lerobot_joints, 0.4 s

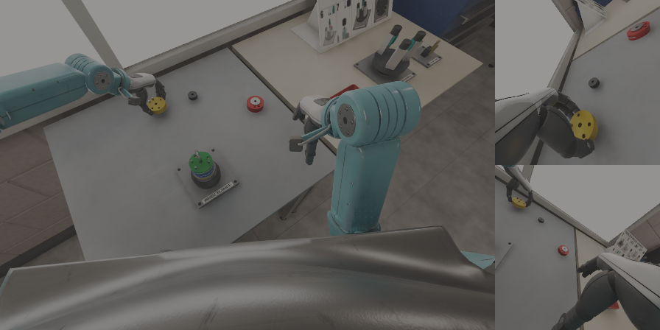R joints 13 -4 -17 144 -13 -115 7, 380 -156 961, -1 0 -100, 100 0 -1, 96, tips 15 -12 123, 21 106 124, 4 106 125. L joints 77 38 -95 67 76 -32 10, 625 242 836, 0 0 -100, -91 42 0, 50, tips 15 -16 124, 21 -82 125, 4 -80 125. Torso joints 323. Base. Camera 125 -6 1357, 44 -4 -90, -9 -100 0
{"right_j1.pos": 13.1, "right_j2.pos": -4.1, "right_j3.pos": -16.8, "right_j4.pos": 143.7, "right_j5.pos": -13.0, "right_j6.pos": -115.1, "right_j7.pos": 7.2, "right_grip.pos": 100, "right_thumb_x.pos": 15.0, "right_thumb_y.pos": -12.0, "right_thumb_z.pos": 123.1, "right_index_x.pos": 21.2, "right_index_y.pos": 105.6, "right_index_z.pos": 124.3, "right_middle_x.pos": 4.0, "right_middle_y.pos": 106.3, "right_middle_z.pos": 125.3, "left_j1.pos": 77.4, "left_j2.pos": 38.3, "left_j3.pos": -94.9, "left_j4.pos": 66.7, "left_j5.pos": 75.7, "left_j6.pos": -32.3, "left_j7.pos": 10.1, "left_grip.pos": 52, "left_thumb_x.pos": 15.1, "left_thumb_y.pos": -15.8, "left_thumb_z.pos": 124.1, "left_index_x.pos": 21.0, "left_index_y.pos": -81.9, "left_index_z.pos": 125.1, "left_middle_x.pos": 3.7, "left_middle_y.pos": -80.5, "left_middle_z.pos": 124.9, "t1.pos": 322.5, "forward.pos": 0.0, "left.pos": 0.0, "turn_left.pos": 0.0}

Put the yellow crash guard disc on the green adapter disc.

{"right_j1.pos": 12.9, "right_j2.pos": -4.1, "right_j3.pos": -16.8, "right_j4.pos": 143.7, "right_j5.pos": -12.9, "right_j6.pos": -114.8, "right_j7.pos": 7.2, "right_grip.pos": 100, "right_thumb_x.pos": 15.0, "right_thumb_y.pos": -12.0, "right_thumb_z.pos": 123.1, "right_index_x.pos": 21.2, "right_index_y.pos": 105.6, "right_index_z.pos": 124.3, "right_middle_x.pos": 4.0, "right_middle_y.pos": 106.3, "right_middle_z.pos": 125.3, "left_j1.pos": 83.4, "left_j2.pos": 46.6, "left_j3.pos": -94.9, "left_j4.pos": 84.8, "left_j5.pos": 82.5, "left_j6.pos": -37.7, "left_j7.pos": -0.3, "left_grip.pos": 37, "left_thumb_x.pos": 17.1, "left_thumb_y.pos": -45.8, "left_thumb_z.pos": 117.1, "left_index_x.pos": 20.0, "left_index_y.pos": -60.9, "left_index_z.pos": 122.1, "left_middle_x.pos": 4.7, "left_middle_y.pos": -69.5, "left_middle_z.pos": 123.0, "t1.pos": 323.4, "forward.pos": -0.1, "left.pos": -0.1, "turn_left.pos": 0.0}
